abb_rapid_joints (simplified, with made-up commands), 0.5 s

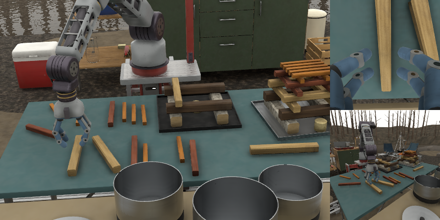R joints 23 49 76 0 55 -112, 926 -259 69, 0 0 -100, 0 100 0, 40, tips 18 -28 146, 18 28 147, -18 27 146, -18 -28 147. Torso joints 357. Base. Camera 2272 8 820, -90 2 -44, 5 100 -4
MoveAbsJ [22.5,49.1,76.1,0.2,54.8,-112.4], v10, fine, tool0;
g_MoveTo 40.3;
Set_thumb [18.4,-27.9,146.3];
Set_index [18.4,28.4,147.0];
Set_middle [-18.4,27.4,146.1];
Set_ring [-18.4,-27.6,147.0];
Set_torso [357.1];
Set_base [0.0,0.0,0.0];

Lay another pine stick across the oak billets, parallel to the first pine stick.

MoveAbsJ [22.5,50.7,77.3,0.2,51.9,-112.3], v60, fine, tool0;
Set_thumb [18.4,-28.0,146.2];
Set_index [18.4,28.3,147.0];
Set_middle [-18.4,26.9,146.0];
Set_ring [-18.4,-27.5,147.0];
Set_base [0.0,0.2,0.0];
